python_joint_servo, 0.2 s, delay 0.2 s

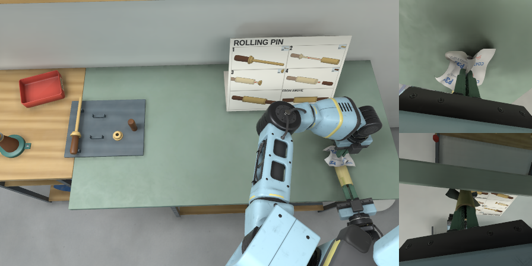R joints 21 8 -50 97 -13 -17 4, 433 100 43, 71 68 -19, -70 64 -33, 7. L joints 91 32 -96 78 93 -75 -92, 509 171 56, -14 -14 -98, 69 -73 1, 3. Torso joints 491. Base. Camera -76 362 1097, 29 23 -93, 63 -78 0
right.servo_j([0.359, 0.141, -0.870, 1.693, -0.228, -0.298, 0.075])
right.gripper.move(0.007)
left.servo_j([1.584, 0.550, -1.668, 1.360, 1.624, -1.309, -1.598])
left.gripper.move(0.003)
torso.move(0.491)
base.move(0.000, 0.000, 0.000)

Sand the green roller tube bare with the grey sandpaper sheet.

right.servo_j([0.353, 0.132, -0.858, 1.690, -0.206, -0.300, 0.097])
right.gripper.move(0.022)
left.servo_j([1.587, 0.539, -1.676, 1.641, 1.545, -1.300, -1.295])
left.gripper.move(0.006)
